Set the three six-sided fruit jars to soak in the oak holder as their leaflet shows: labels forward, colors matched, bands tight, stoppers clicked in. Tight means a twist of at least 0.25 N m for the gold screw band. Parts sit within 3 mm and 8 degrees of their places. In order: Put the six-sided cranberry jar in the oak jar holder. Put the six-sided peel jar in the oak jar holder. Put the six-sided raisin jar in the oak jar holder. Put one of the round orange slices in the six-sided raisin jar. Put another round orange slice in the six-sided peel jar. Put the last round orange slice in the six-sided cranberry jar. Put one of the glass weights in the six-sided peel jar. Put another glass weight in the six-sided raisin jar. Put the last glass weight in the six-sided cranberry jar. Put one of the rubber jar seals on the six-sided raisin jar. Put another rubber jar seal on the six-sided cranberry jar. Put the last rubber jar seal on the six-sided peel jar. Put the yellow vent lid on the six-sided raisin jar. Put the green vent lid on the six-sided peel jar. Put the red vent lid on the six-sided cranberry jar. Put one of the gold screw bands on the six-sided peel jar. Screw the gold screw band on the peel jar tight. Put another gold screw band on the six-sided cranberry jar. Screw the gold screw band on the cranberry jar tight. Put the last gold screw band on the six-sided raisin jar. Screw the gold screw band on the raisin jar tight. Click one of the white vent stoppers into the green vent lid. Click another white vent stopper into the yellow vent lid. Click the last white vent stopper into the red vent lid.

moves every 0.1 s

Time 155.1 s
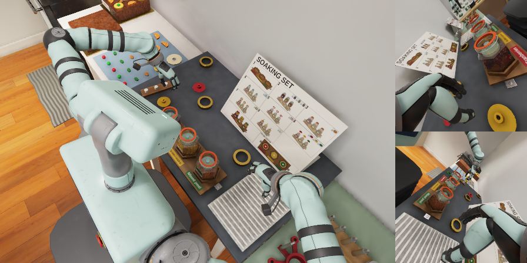C558 R552677317499600501466499594067t513500604i520579606m506579606e559631223 L473700435500600500409500541031t513483604i520439606m505438605e391632419

R544494465499509499500 L488524499t500499500i501500500m500501500
R544494465499509500500 L489521499
R544494466499509500500 L491518499i500498500
R543494467499508499500 L493514499
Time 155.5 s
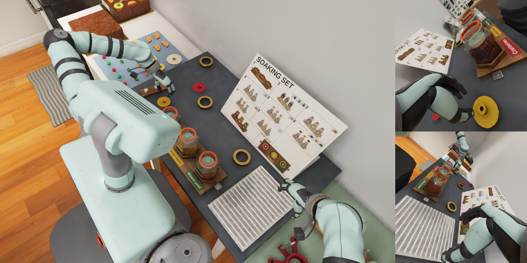C558 R572674302500600501478499598067t513500604i520579606m506579606e551630213 L469710435500600500409500541029t513481604i520440605m505440605e391633419

R540495468500508499500 L493511499
R534496472500507500500 L495507499
R527496477499506500500 L497505499
R519496484499504499500
